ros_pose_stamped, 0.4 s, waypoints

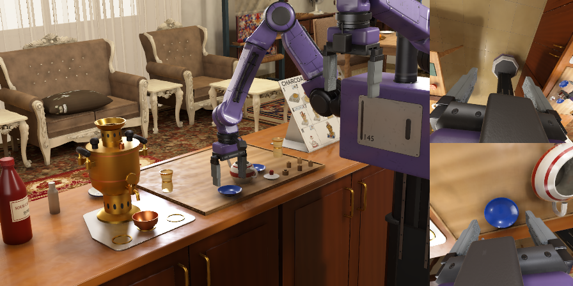R 321 -444 994, -1 0 -100, -100 9 1, 94. L 561 170 1409, 0 0 -100, 0 -100 0, 94. Base. Camera 1611 891 1684, -65 -70 -29, -73 69 -3
right_pose: {position: {x: 0.3205, y: -0.4444, z: 0.9937}, orientation: {x: 0.674, y: -0.738, z: -0.002, w: 0.002}}
right_gripper: {position: 0.0940}
left_pose: {position: {x: 0.5610, y: 0.1700, z: 1.4088}, orientation: {x: -1.000, y: 0.000, z: 0.000, w: 0.001}}
left_gripper: {position: 0.0940}
base: {forward: 0.0000, left: 0.0000, turn_left: 0.000}

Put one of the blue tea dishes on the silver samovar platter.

right_pose: {position: {x: 0.3214, y: -0.4450, z: 0.9546}, orientation: {x: 0.674, y: -0.738, z: -0.002, w: 0.002}}
left_pose: {position: {x: 0.5604, y: 0.1698, z: 1.4092}, orientation: {x: -1.000, y: 0.000, z: -0.001, w: 0.001}}
base: {forward: -0.0004, left: 0.0000, turn_left: 0.001}
